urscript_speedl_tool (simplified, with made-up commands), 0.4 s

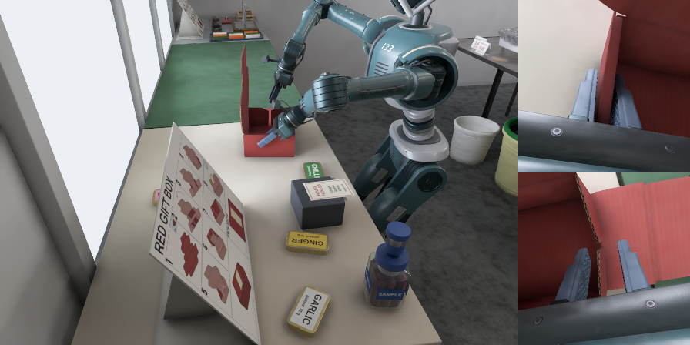R 43 559 1391, -39 92 0, -1 0 100, 32. L -2 617 1133, -77 64 0, 3 4 100, 16. Base. Camera 678, -1 55 84, 100 2 0

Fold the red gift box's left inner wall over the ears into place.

right: speedl(in_tool([-0.007, 0.206, 0.021, -0.03, -0.02, 0.01]), a=5)
right: rq_move(166)
left: speedl(in_tool([0.014, -0.004, -0.010, -0.04, -0.24, -0.04]), a=5)
left: rq_move(189)
set_base([0.000, 0.000, 0.000])
